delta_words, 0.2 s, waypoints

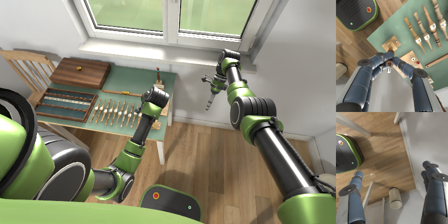R 244 747 533, 1 100 9, 43 -9 90, 126, tips 0 -75 146, 12 74 147, -12 74 147. L -87 767 436, 0 100 0, -61 0 79, 0, tips 0 9 146, 12 -6 146, -12 -9 147. Camera 913, 0 86 50, 100 0 0

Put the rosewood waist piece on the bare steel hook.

R right 0 L down 1t500501500i500499500m500499500
